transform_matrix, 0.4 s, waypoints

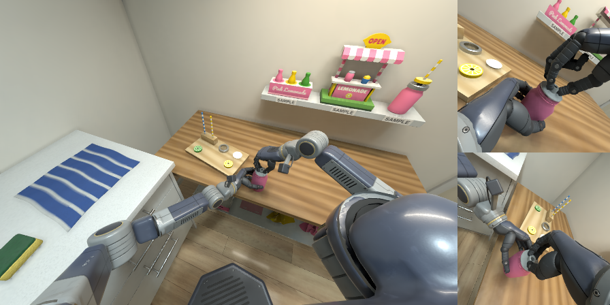R 422 -283 133, 1 1 -100, 86 52 1, 8, tips 15 37 123, 23 60 125, 6 60 125, -10 43 56, -22 42 50. L 425 -281 57, -30 -89 -35, -95 32 0, 58, tips 15 -11 124, 21 -83 125, 4 -85 125, -12 -84 122, -28 -80 109. Base. Head -19 47. Camera 108 -28 642, 65 -22 -73, -32 -95 0
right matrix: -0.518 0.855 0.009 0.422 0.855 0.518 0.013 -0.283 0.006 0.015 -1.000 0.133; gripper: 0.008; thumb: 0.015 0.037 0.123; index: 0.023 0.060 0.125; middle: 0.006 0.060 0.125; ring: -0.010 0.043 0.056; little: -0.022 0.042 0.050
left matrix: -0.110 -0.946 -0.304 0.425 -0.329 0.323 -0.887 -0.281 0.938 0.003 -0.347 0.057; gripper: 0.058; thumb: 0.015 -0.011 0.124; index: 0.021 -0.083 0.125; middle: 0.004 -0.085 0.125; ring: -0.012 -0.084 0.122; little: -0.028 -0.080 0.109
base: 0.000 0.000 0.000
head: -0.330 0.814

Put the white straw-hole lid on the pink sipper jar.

right matrix: -0.514 0.858 0.003 0.422 0.858 0.514 0.004 -0.283 0.002 0.005 -1.000 0.129; gripper: 0.000; thumb: 0.015 0.051 0.118; index: 0.022 0.053 0.122; middle: 0.005 0.054 0.121; little: -0.022 0.041 0.051
left matrix: -0.108 -0.946 -0.305 0.425 -0.328 0.323 -0.888 -0.281 0.938 0.005 -0.346 0.057; gripper: 0.043; thumb: 0.016 -0.052 0.113; index: 0.020 -0.061 0.121; middle: 0.004 -0.070 0.122; ring: -0.013 -0.078 0.121; little: -0.027 -0.079 0.109
base: 0.000 0.000 0.001
